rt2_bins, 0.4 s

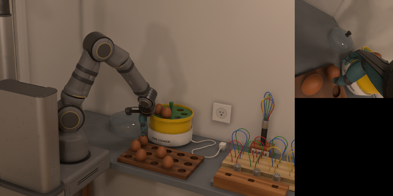R 422 -106 926, 0 0 -100, 88 48 0, 52, tips 13 7 104, 17 72 105, 3 72 105. Base. Camera -1160 -934 1701, 84 43 -33, 47 -88 3

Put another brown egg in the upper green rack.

0 129 128 96 128 128 128 123 128 133 128 128 125 128 128 123 128 128 128 128
